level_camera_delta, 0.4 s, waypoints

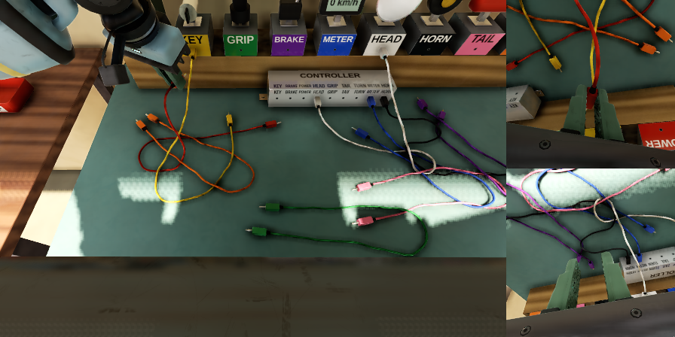R 411 261 243, 0 95 32, -100 0 0, 27. L -150 310 373, 11 96 27, -90 -2 43, 11. Base. Head 0 60. Camera 461, 0 87 50, 100 0 0

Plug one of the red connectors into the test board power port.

R500500500 L413511549507458496489 B500500500
